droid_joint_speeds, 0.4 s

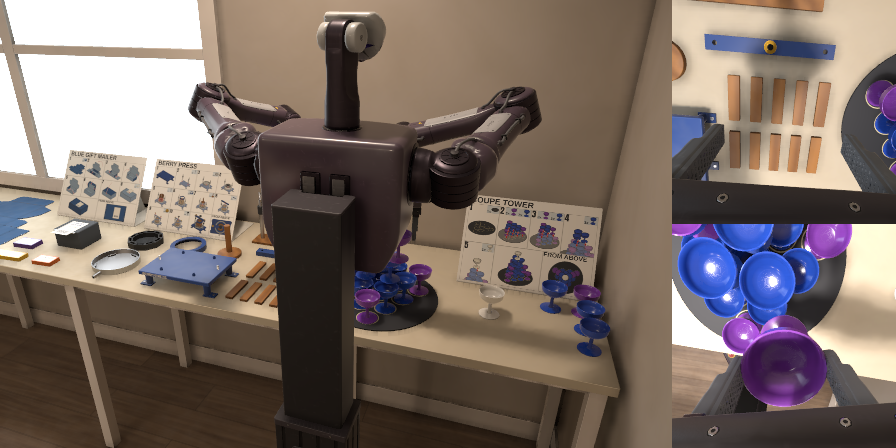R joints 110 24 -111 118 -70 10 -14, 380 -60 270, 0 0 -100, 28 -96 1, 72. L joints 115 49 -131 86 -70 17 123, 531 355 265, 0 0 -100, 0 -100 0, 110. Torso joints 916. Base. Camera -888 -314 877, 86 30 -41, 33 -94 -1

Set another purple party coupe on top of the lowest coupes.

[-0.20, -0.61, -0.07, -0.31, 0.18, -0.13, 0.54, 0.42, 0.00, -0.01, 0.00, 0.00, 0.00, 0.00, 0.01, 0.00, 0.000, 0.000, 0.000, 0.000]
